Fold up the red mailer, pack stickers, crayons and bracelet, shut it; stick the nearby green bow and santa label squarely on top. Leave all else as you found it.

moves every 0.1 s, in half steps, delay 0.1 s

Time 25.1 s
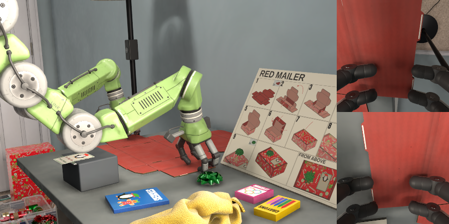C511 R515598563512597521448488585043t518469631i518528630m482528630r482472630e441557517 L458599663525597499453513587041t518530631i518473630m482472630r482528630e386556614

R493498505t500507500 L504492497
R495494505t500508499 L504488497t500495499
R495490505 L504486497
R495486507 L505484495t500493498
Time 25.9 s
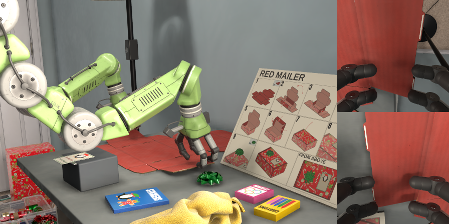C511 R515595563511597522448487584042t518470633i518528630m482528630r482472630e442557517 L458594663524597499453512588041t518530631i518473630m482472630r482528630e387555614

R489470518 L509474484t500491497
R490482514t500509496 L508484486
hold
L503502493t500492498
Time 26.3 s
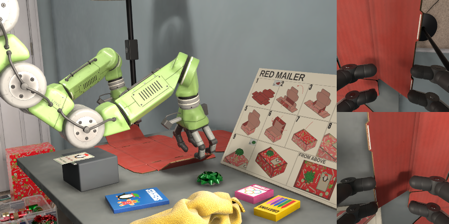C511 R514589565511597522448487584040t518472630i518528630m482528630r482472630e442555519 L459589661525597499453512588040t518528630i518473630m482472630r482528630e388553614

R495502507
R493500509 L503500491498500498500
R489490516t500507499 L508490486r500501501
R482482525502502500500t500506499 L513480480
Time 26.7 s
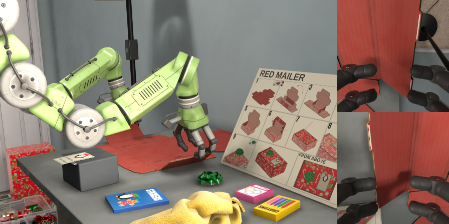C511 R514589565511597522448487584039t518473629i518528630m482528630r482472630e442555519 L459589661524597499454512588039t518528630i518473630m482472630r482527630e389553614

R479478532 L518476473
R478482534502502502500t501506500 L517480469
R479488532 L517486469498502500500r500503502
R480492528t500502502 L514490473r500502501
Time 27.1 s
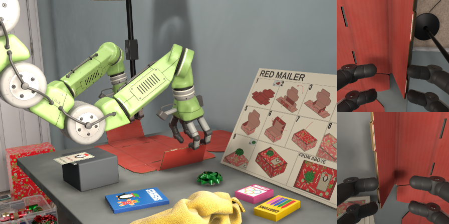C511 R511583571512597522448487585035t519477628i518528630m482528630r482472630e442554521 L462584656525597499454513588035t518523629i518473630m482472630r482527631e390552613

R485496517t500500503 L507494484t500499501r500501500
R493500505t500498503 L499498496t500501501r500499499
R504510485t500497503 L490506514t500502501
R515520469t500496503 L481516532t500502501
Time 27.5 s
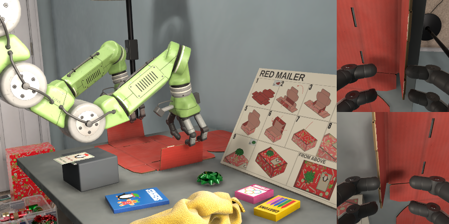C511 R509582573511597522449487585035t519477629i518528630m482528630r482472630e442553523 L464583654524597498455513588034t518523629i518473630m482472630r482528631e391551612

R519526460t500496503 L477522541t500503502
R520526464t500496503 L480518538
R524506486503502495500t500498502 L503500528503500495500t500502501
R529482515505502491500 L527480516507498491500
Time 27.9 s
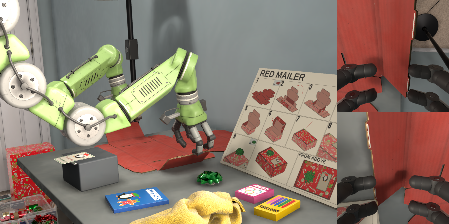C511 R514587566511597522449486585040t519472632i518528630m482528630r482472630e443554519 L460587662525597498454514588038t518526631i518473630m482472630r482528630e389552615

R532478545506500489500t500500499 L555480503506498489500
R534490567504500489500 L576490493507500491500
R531504572505500491500t500500498 L579504488505500493500
R526514567505500493500 L571514486505500493500
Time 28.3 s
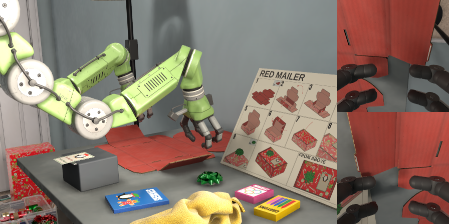C511 R521584577517595525448487584040t519472631i518528630m482528630r482472630e447551523 L473584663531595502455513588038t518527631i518473630m482472630r482528630e394549617

R511526549 L548526482
R497530531 L525530479
R490520514 L508520486
R494506503502500498500
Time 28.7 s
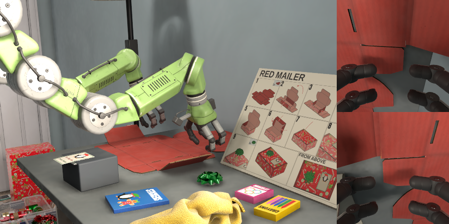C511 R523590586519594527448487584040t519472630i518528630m482528630r482472630e448549528 L482590660533595503455513588038t518527631i518473630m482472630r482528630e399548615

hold
L498500498
hold
hold
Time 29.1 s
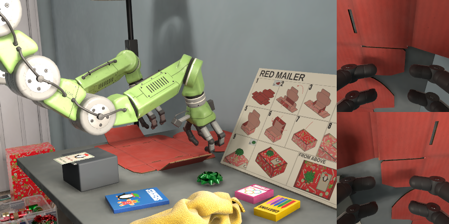C511 R523590586520594527448487584040t519472630i518528630m482528630r482472630e448550528 L482590659533594503455513588038t518527631i518473630m482472630r482528630e399548615

R498504498 L498500498504498511500
R498512498 L498504498510496525500
R498516498 L497504496514496532500
R498516498 L497506496514496532500
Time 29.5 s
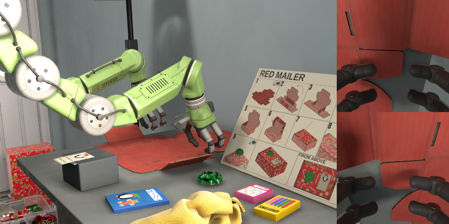C511 R523592586520594527448487584040t519472630i518528630m482528630r482472630e447550528 L481591660522597508453504588038t518527631i518473630m482472630r482528630e402546615

R498516498 L498504498512496532500
R498516498500502500500 L498506498511496530500
R498512498 L498510498510498523500
R498510498 L495518497506498513500
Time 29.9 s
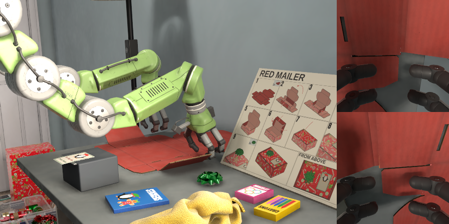C511 R523596586520594527448487585040t519472630i518528630m482528630r482472630e447551527 L481593660500599516452486586038t518527631i518473630m482472630r482528630e411538614

R496508501 L495522497
R496506501 L496522499
R496504501 L496520499
R498504498 L495518497
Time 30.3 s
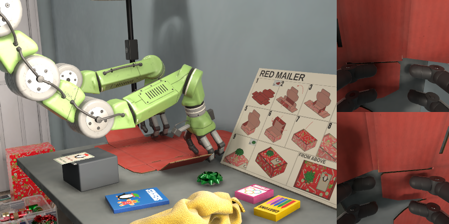C511 R523597586520594527449486585040t519472630i518528630m482528630r482472630e446552527 L480597660496598518452482586038t518527631i518473630m482472630r482528630e413537614

R498504498 L493518495
R498506500 L491522497
R495504507 L491522497i500497503
R490504514t500500501
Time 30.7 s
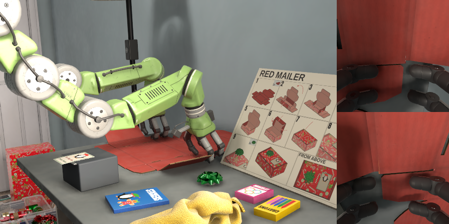C511 R523598586520594527448487585040t519472630i518528630m482528630r482472630e446552527 L480599659497598518451483586036t518527631i518475627m482473629r482528630e413537614

R489504518 Li500495505m500498502
R489504518 Li500494506
R494504513t499500502 Li500493506
R495504509 Li500492507m500497503
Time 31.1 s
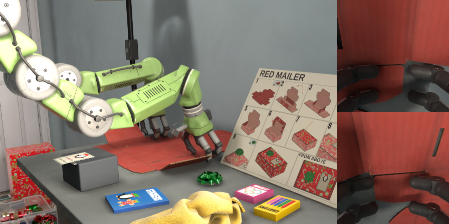C511 R521598588520594526448487585042t519470630i518528630m482528630r482472630e446551529 L481599659498598517451484586035t518527631i518476627m482474629r482528630e413537614

R497498509t499504501
R497494509 Li500491507m500496503
R497488509t500506500 Li500490507
R495482509 Li500489508
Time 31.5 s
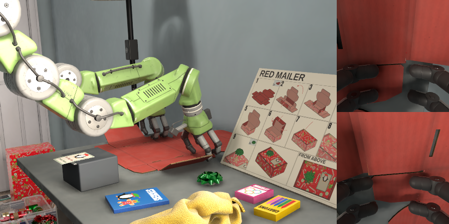C511 R521597589520594526449487585044t518468632i518528630m482528630r482472630e446551529 L480599659497599517451484586036t518527631i518475628m482474630r482528630e413537614

R496476511t500508498 Lm500496503
R494472513t501509497 Li500488508m500496502
R493468517 Lm500495502
R489468520507498503500t501510496 Li500487508
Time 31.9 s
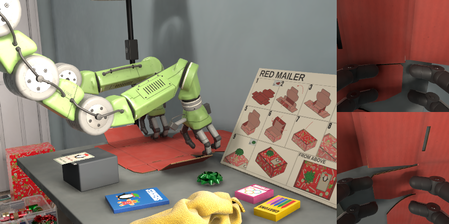C511 R520592589520594527448487585044t518468633i518528630m482528630r482472630e446550529 L480599659497599517452484586036t518527631i518475629m482473631r482528630e413537614

R489470520518494509500t500510495 Li500486508
R489478516529490515500t500509496
R488488514534488518500 Li500486507
R490494514534488520500t500504500 Li500485507
